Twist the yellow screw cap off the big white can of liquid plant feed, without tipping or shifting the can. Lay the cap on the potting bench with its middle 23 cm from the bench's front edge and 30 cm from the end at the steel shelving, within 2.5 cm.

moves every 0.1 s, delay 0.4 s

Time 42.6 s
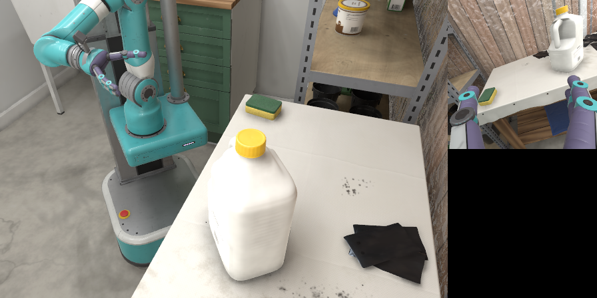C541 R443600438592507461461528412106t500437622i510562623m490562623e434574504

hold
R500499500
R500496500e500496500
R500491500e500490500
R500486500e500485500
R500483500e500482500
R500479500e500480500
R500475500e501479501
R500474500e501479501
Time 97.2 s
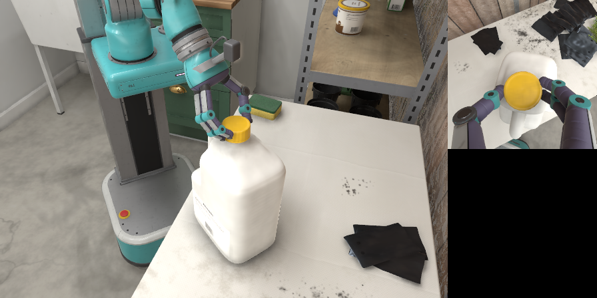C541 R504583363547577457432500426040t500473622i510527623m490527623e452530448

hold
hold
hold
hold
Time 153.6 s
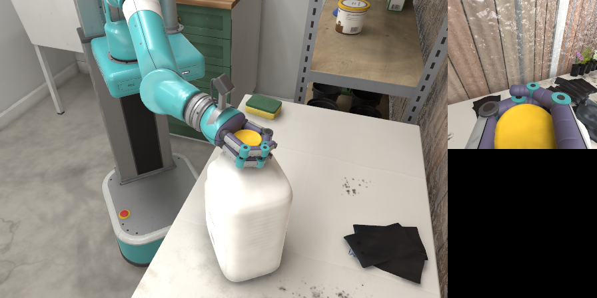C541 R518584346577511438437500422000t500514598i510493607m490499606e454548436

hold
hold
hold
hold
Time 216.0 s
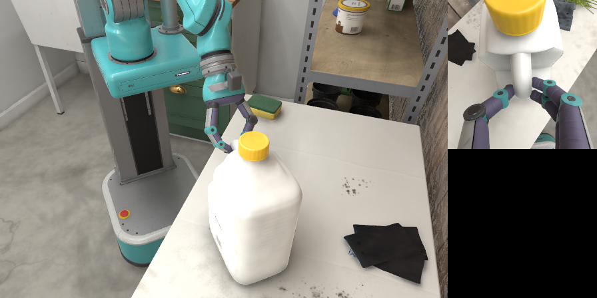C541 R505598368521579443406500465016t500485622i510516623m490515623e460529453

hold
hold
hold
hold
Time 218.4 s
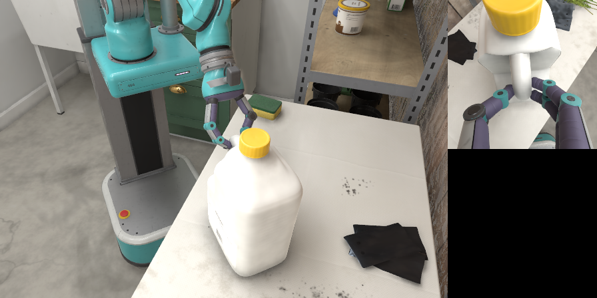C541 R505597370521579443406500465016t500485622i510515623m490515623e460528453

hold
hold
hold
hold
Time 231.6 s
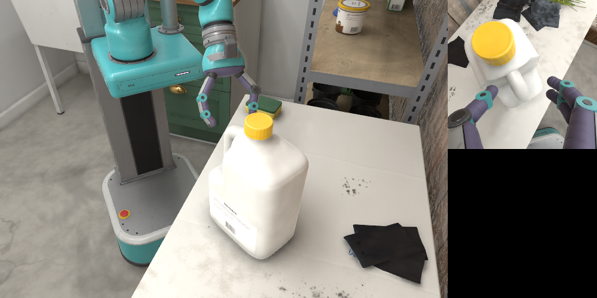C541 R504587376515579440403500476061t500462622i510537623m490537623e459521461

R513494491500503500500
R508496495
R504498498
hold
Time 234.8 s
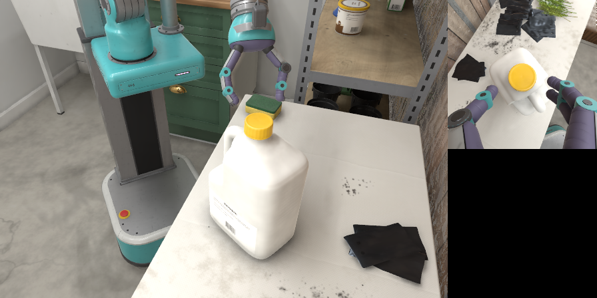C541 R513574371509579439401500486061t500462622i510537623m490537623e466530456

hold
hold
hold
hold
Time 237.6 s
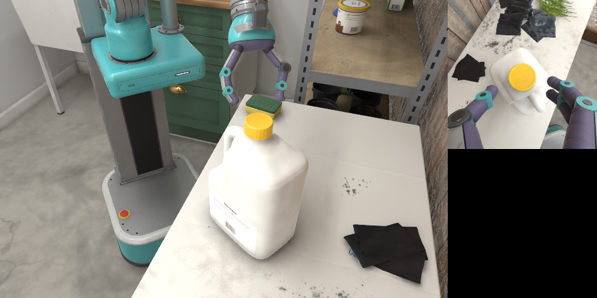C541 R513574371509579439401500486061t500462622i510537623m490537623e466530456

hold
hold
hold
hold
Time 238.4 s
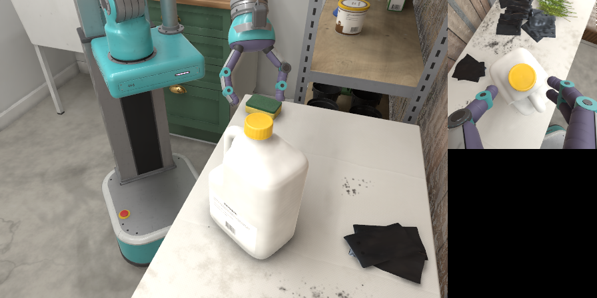C541 R513574371509579439401500486061t500462622i510537623m490537623e466530456

hold
hold
hold
hold
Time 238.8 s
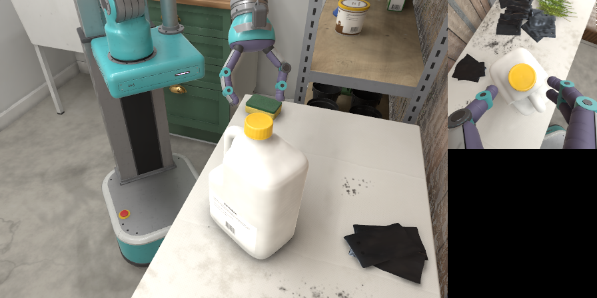C541 R513574371509579439401500486061t500462622i510537623m490537623e466530456

hold
hold
hold
hold
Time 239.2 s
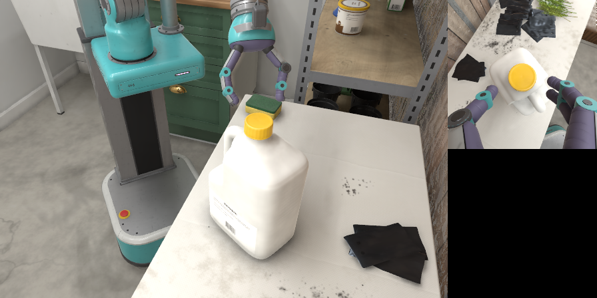C541 R513574371509579439401500486061t500462622i510537623m490537623e466530456

hold
hold
hold
hold
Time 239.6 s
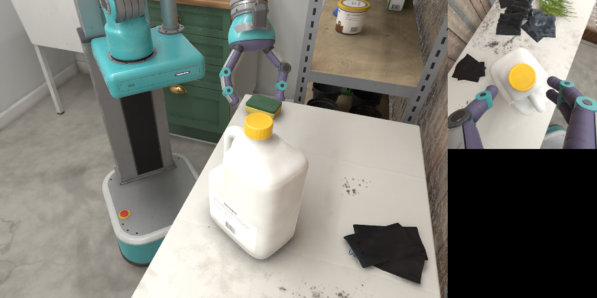C541 R513574371509579439401500486061t500462622i510537623m490537623e466530456

hold
hold
hold
hold
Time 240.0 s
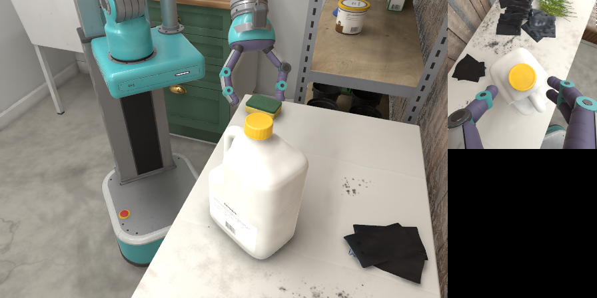C541 R513574371509579439401500486061t500462622i510537623m490537623e466530456

hold
hold
hold
hold
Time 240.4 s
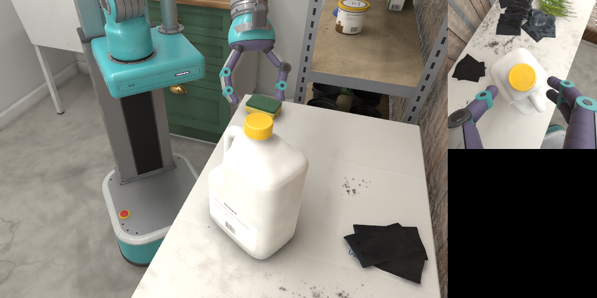C541 R513574371509579439401500486061t500462622i510537623m490537623e466530456

hold
hold
hold
hold
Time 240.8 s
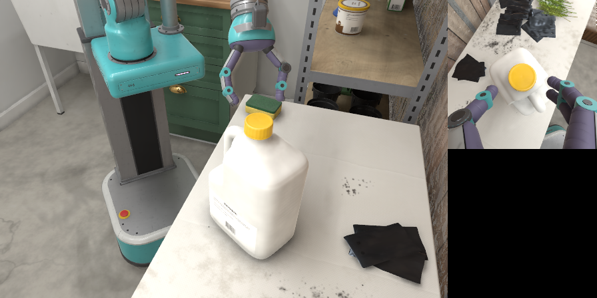C541 R513574371509579439401500486061t500462622i510537623m490537623e466530456

hold
hold
hold
hold
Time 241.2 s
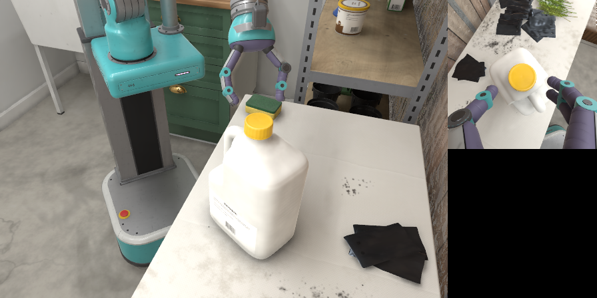C541 R513574371509579439401500486061t500462622i510537623m490537623e466530456

hold
hold
hold
hold
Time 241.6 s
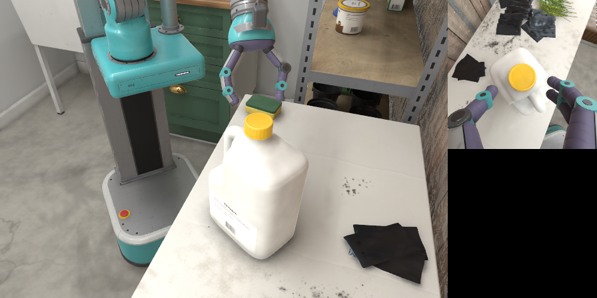C541 R513574371509579439401500486061t500462622i510537623m490537623e466530456

hold
hold
hold
hold
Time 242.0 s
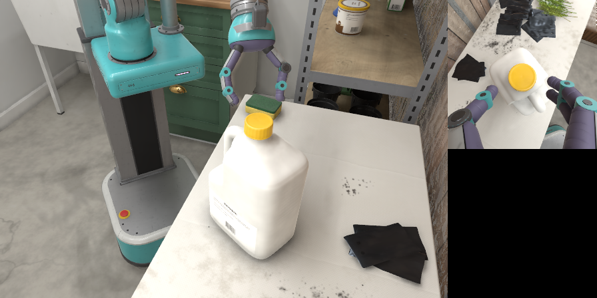C541 R513574371509579439401500486061t500462622i510537623m490537623e466530456

hold
hold
R500505497
R501511494
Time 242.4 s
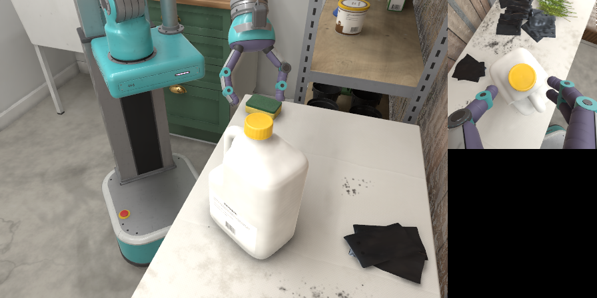C541 R513574371509579439401500486061t500462622i510537623m490537623e466530456

R501515491501500500500
R501515491
R501513492501500500500
R501510493
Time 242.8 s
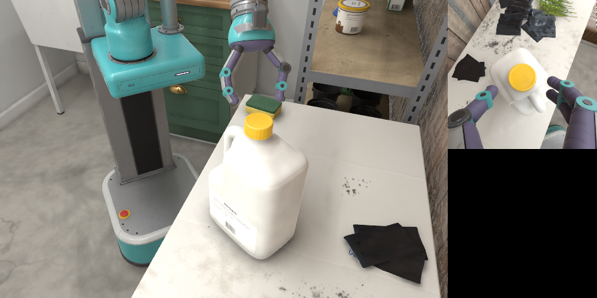C541 R513576370509579439401500486061t500462622i510537623m490537623e467531455

R501507494
R501504496
hold
hold
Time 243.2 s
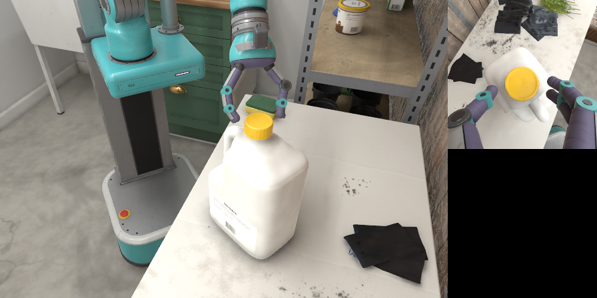C541 R514581367508580440401500486061t500462622i510537623m490537623e468536452

R500500500
hold
hold
hold
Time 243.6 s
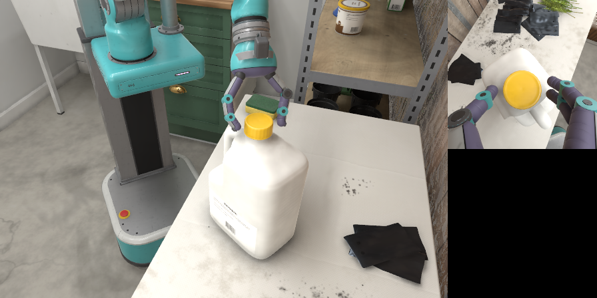C541 R514583365508580440401500486061t500462622i510537623m490537623e469537451

hold
hold
hold
hold
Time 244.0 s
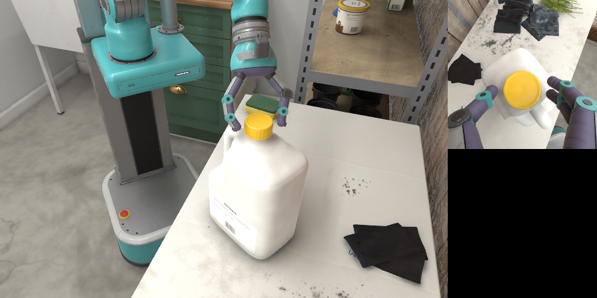C541 R514583365509580440401500486061t500462622i510537623m490537623e469537451

hold
hold
hold
hold
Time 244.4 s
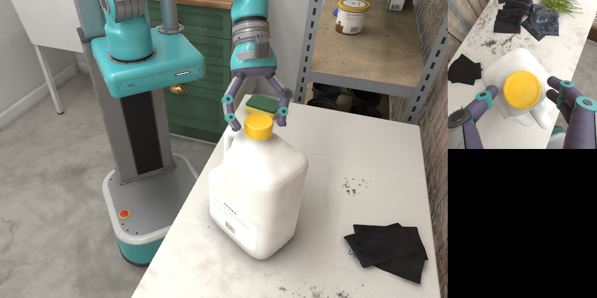C541 R514583365509580440401500486061t500462622i510537623m490537623e469537451

hold
hold
hold
hold
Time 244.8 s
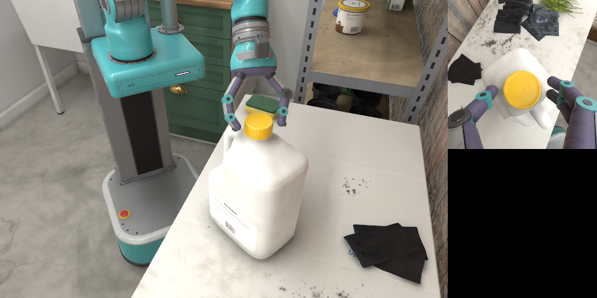C541 R514583365509580440401500486061t500462622i510537623m490537623e469537451

hold
hold
hold
hold
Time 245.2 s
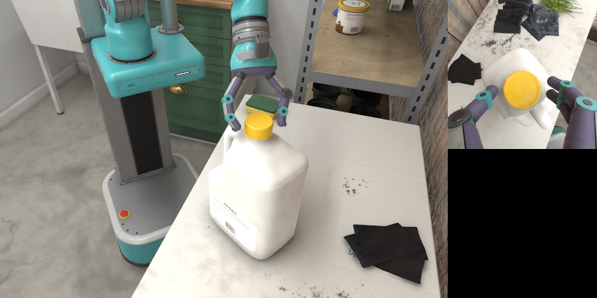C541 R514583365509580440401500486061t500462622i510537623m490537623e469537451

hold
hold
hold
hold
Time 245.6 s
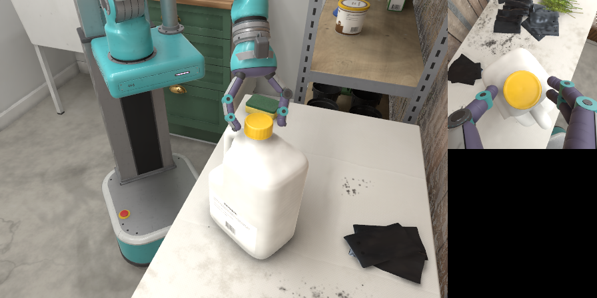C541 R514583365509580440401500486061t500462622i510537623m490537623e469537451

hold
hold
hold
hold
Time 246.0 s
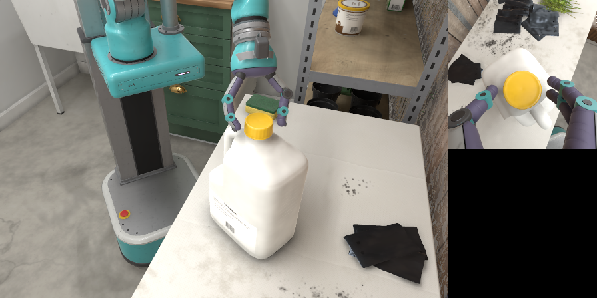C541 R514583365509580440401500486061t500462622i510537623m490537623e469537451

hold
hold
hold
hold
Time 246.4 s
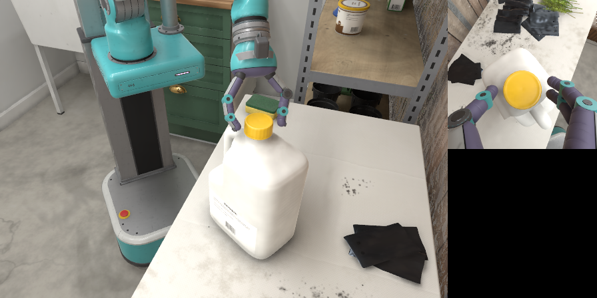C541 R514583365509580440401500486061t500462622i510537623m490537623e469537451

hold
hold
hold
hold
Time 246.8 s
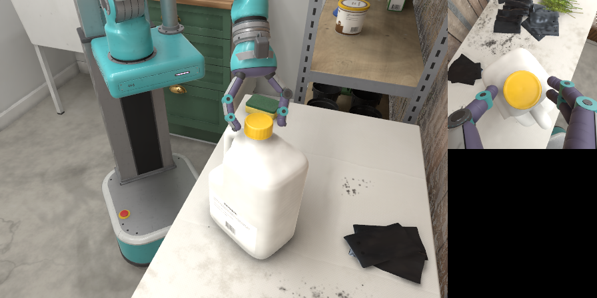C541 R514583365509580440401500486061t500462622i510537623m490537623e469537451

hold
hold
hold
hold
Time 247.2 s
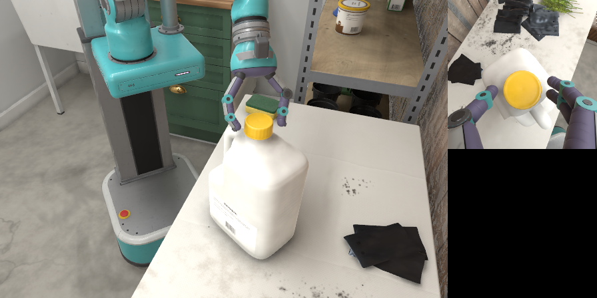C541 R514583365509580440401500486061t500462622i510537623m490537623e469537451

hold
hold
hold
hold
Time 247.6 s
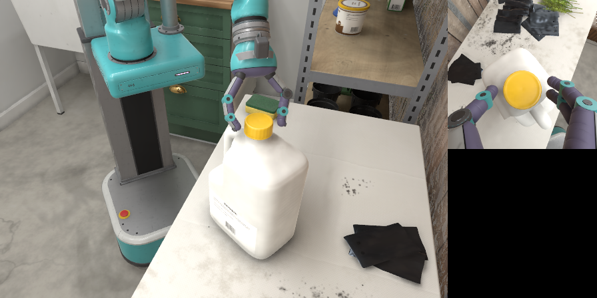C541 R514583365509580440401500486061t500462622i510537623m490537623e469537451

hold
hold
hold
hold
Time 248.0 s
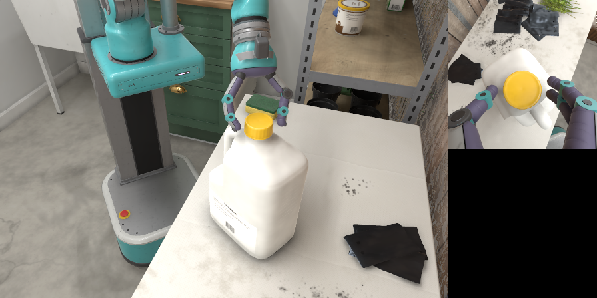C541 R514583365509580440401500486061t500462622i510537623m490537623e469537451

hold
hold
hold
hold
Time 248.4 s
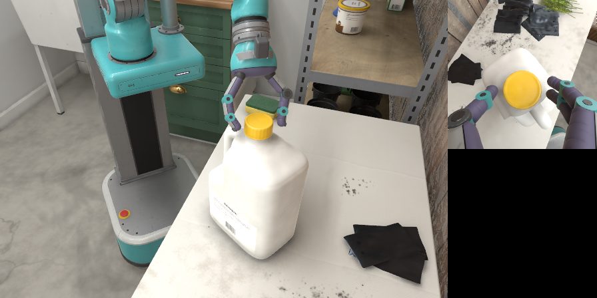C541 R514583365509580440401500486061t500462622i510537623m490537623e469537451

hold
hold
hold
hold
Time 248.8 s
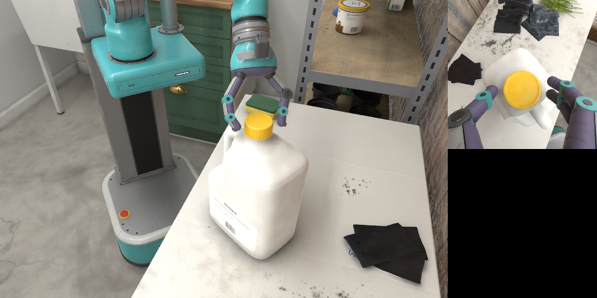C541 R514583365509580440401500486061t500462622i510537623m490537623e469537451

hold
hold
hold
hold
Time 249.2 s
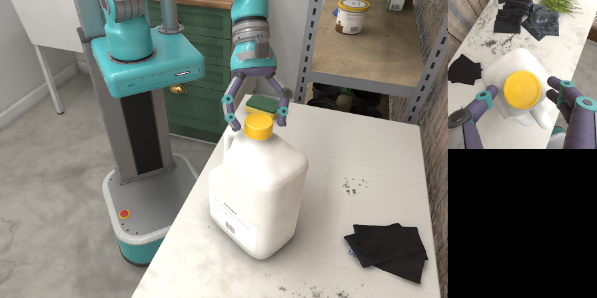C541 R514583365509580440401500486061t500462622i510537623m490537623e469537451

hold
hold
hold
hold
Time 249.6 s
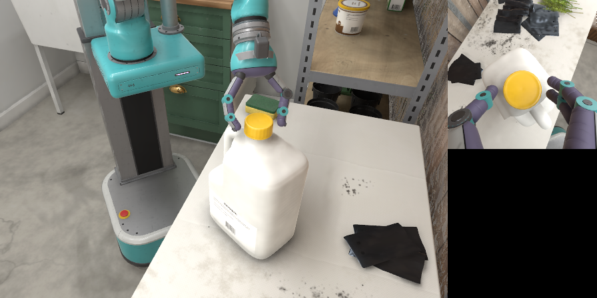C541 R514583365509580440401500486061t500462622i510537623m490537623e469537451

hold
hold
hold
hold
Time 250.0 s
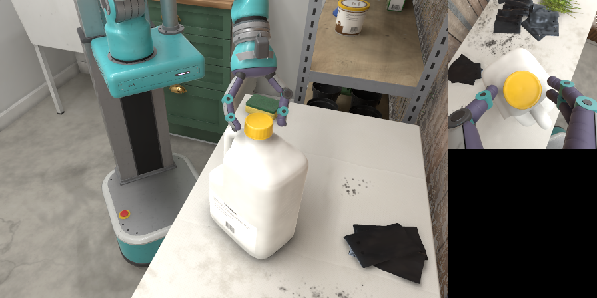C541 R514583365509580440401500486061t500462622i510537623m490537623e469537451

hold
hold
hold
hold
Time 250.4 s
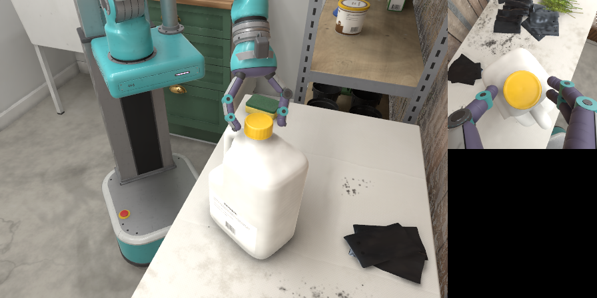C541 R514583365509580440401500486061t500462622i510537623m490537623e469537451

hold
hold
hold
hold
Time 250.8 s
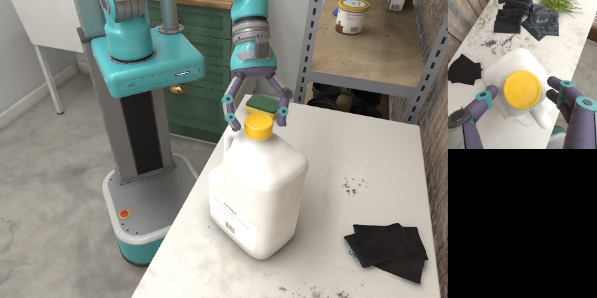C541 R514583365509580440401500486061t500462622i510537623m490537623e469537451

hold
hold
hold
hold
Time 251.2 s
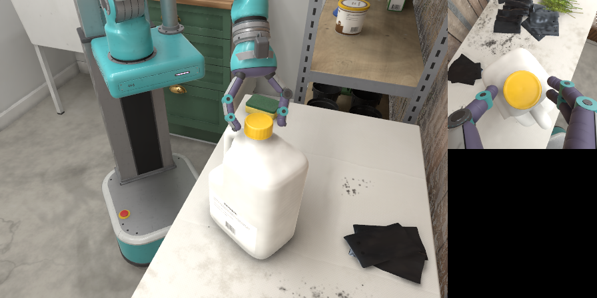C541 R514583365509580440401500486061t500462622i510537623m490537623e469537451

hold
hold
hold
hold
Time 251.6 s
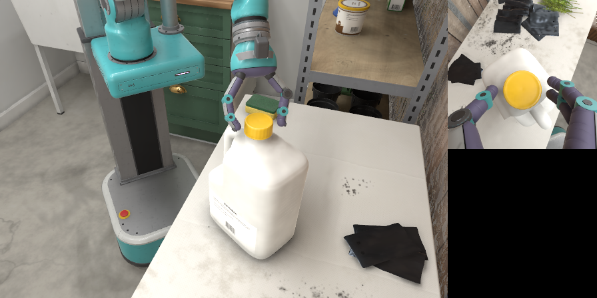C541 R514583365509580440401500486061t500462622i510537623m490537623e469537451

hold
Rt500503500i500497500m500498500
Rt500505500i500495500m500495500
Rt500505500i500495500
